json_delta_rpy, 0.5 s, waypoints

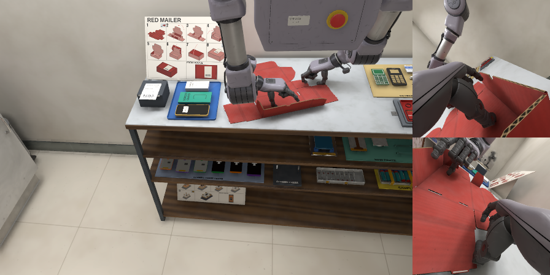R 453 -118 5, 2 22 -98, 7 97 22, 26, tips 14 19 108, 24 77 109, 5 43 74, -11 40 66, -27 38 59. L 278 8 40, 0 -50 -86, 0 86 -50, 54, tips 18 -1 124, 25 -97 126, 5 -43 75, -11 -40 66, -27 -38 60. Base. Camera -864 128 987, 69 15 -71, 12 -99 -9

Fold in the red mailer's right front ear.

{"right": {"position": {"x": -39.5, "y": -31.6, "z": -2.9}, "rotation": {"roll": 0.5, "pitch": 0.2, "yaw": -11.6}, "grip": 0.33, "thumb": {"thumb_x": 2.3, "thumb_y": -4.6, "thumb_z": 1.1}, "index": {"index_x": -0.1, "index_y": 0.1, "index_z": -0.1}, "middle": {"middle_x": 0.0, "middle_y": 0.1, "middle_z": -0.2}, "ring": {"ring_x": -0.2, "ring_y": 0.0, "ring_z": -0.3}, "little": {"little_x": -0.3, "little_y": -0.1, "little_z": 0.1}}, "left": {"position": {"x": -2.3, "y": 1.1, "z": -5.6}, "rotation": {"roll": -0.8, "pitch": 0.3, "yaw": -0.2}, "grip": 0.73, "thumb": {"thumb_x": -5.5, "thumb_y": 16.4, "thumb_z": -3.6}, "index": {"index_x": 0.2, "index_y": -0.5, "index_z": 0.5}, "middle": {"middle_x": 0.0, "middle_y": 0.0, "middle_z": -0.1}, "ring": {"ring_x": 0.1, "ring_y": -0.8, "ring_z": -0.5}, "little": {"little_x": 0.3, "little_y": 0.4, "little_z": -0.5}}, "base": {"forward": 0.1, "left": -0.1, "turn_left": 0.0}}
